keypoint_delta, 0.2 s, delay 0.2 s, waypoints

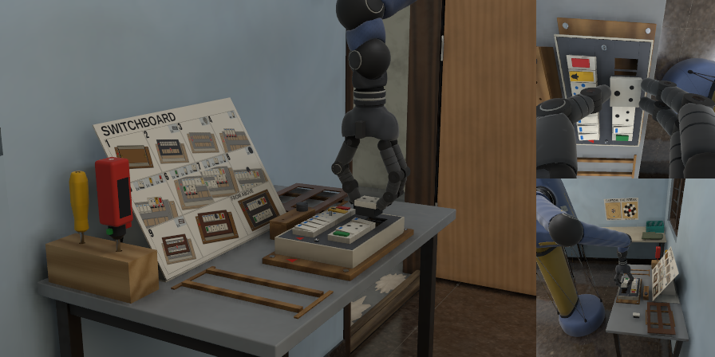R 191 365 1369, 2 100 2, 84 -1 -54, 41, tips 0 -32 176, 15 31 178, -15 31 178. Camera 467, 0 23 97, 100 2 0

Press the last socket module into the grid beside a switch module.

R500502500511500492487500507t500508498i500494499m500494499
